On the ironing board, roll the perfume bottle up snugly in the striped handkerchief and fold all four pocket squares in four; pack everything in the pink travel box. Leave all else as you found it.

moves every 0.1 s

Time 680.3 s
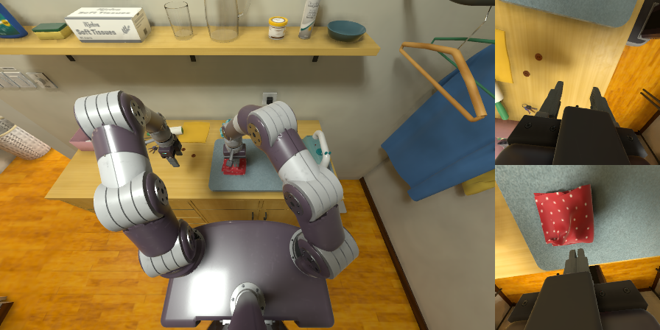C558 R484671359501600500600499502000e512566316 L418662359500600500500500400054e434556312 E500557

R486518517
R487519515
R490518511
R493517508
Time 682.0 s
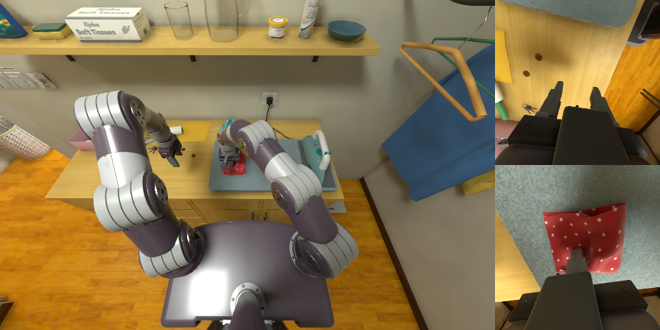C558 R476690367500600500600500502000e506586324 L418662359500600500500500400054e434556311 E500557

hold
R499501499
R496501500
R495501500
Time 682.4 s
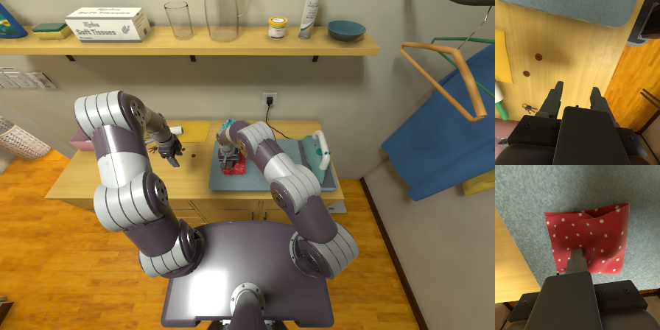C558 R475690368500600500600500502000e505587324 L418662359500600500500500400054e434556312 E500557

R496501499
R496501499
R495501499
R495501499
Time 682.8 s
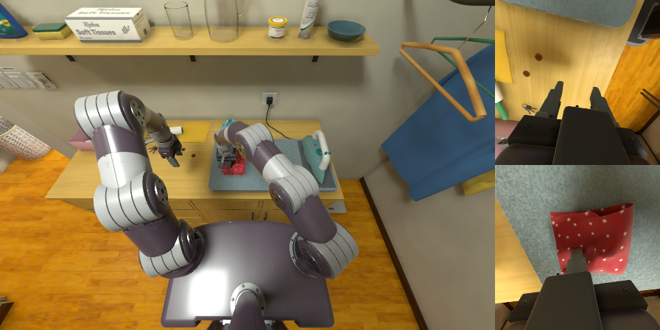C558 R473690368500600500600500502000e504589324 L418662359500600500500500400054e434556312 E500557

R495501500
R496501500
R496501499
R495500499
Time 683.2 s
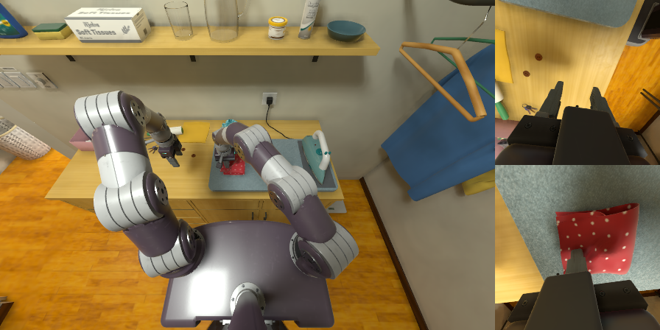C558 R471690368500600500600500502000e503590324 L418662359500600500500500400054e434556312 E500557

R495501500
hold
hold
hold
R501496499
